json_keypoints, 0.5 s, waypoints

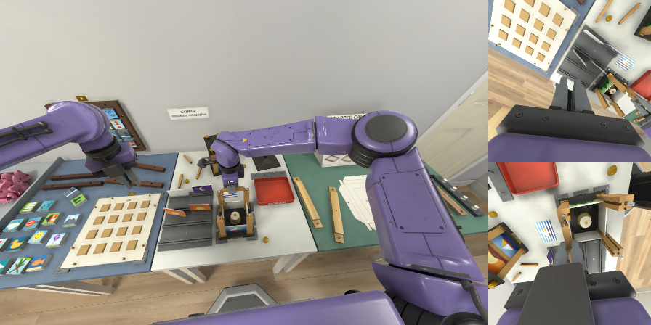R 473 -1 185, 0 0 -100, -100 1 0, 10. L 451 290 302, 0 0 -100, 36 -93 0, 14. Base. Camera 129 -9 701, 67 -8 -74, -11 -99 0
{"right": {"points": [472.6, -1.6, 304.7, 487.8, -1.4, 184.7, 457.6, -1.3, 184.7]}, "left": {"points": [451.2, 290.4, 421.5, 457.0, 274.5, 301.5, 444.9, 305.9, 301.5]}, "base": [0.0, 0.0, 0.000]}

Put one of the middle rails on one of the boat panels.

{"right": {"points": [473.4, 4.8, 296.7, 483.5, -4.0, 177.0, 463.5, -3.7, 177.0]}, "left": {"points": [451.2, 290.3, 421.5, 457.0, 274.4, 301.6, 444.9, 305.8, 301.5]}}
